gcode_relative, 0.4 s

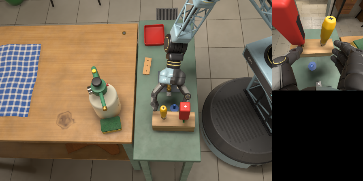R 585 7 113, 35 68 -65, 89 -46 0, 99, tips 0 -63 176, 30 60 178, 0 60 178, -30 60 178. Camera 786 477 1315, -6 -44 -89, -95 31 -9

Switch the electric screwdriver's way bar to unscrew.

G91 G1 X-17.3 Y-21.5 Z13.5 A3.3 B-1.3 C0.7 S89.3
M100 (thumb) 0.0 5.6 0.5
M100 (index) 0.0 -5.0 0.0
M100 (middle) 0.0 -5.0 0.0
M100 (ring) 0.0 -5.0 0.0
